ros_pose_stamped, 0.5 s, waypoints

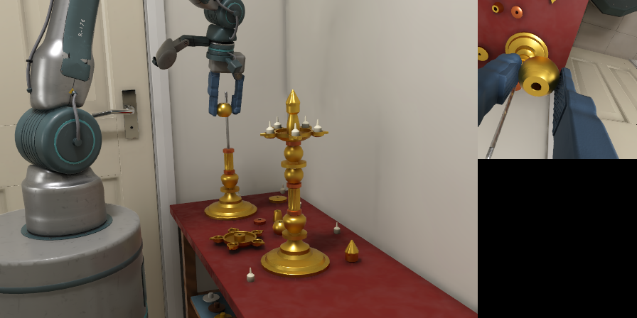R 436 234 326, -6 20 -98, -99 11 8, 41. Base. Camera -44 -1100 520, 36 90 -22, 92 -38 -3
pose: {position: {x: 0.4361, y: 0.2345, z: 0.3260}, orientation: {x: -0.659, y: 0.745, z: 0.096, w: 0.045}}
gripper: {position: 0.0410}
base: {forward: 0.0000, left: 0.0000, turn_left: 0.000}

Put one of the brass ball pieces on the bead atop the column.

pose: {position: {x: 0.4956, y: 0.3708, z: 0.3786}, orientation: {x: -0.657, y: 0.749, z: 0.060, w: 0.064}}
gripper: {position: 0.0311}
base: {forward: 0.0002, left: -0.0001, turn_left: 0.000}
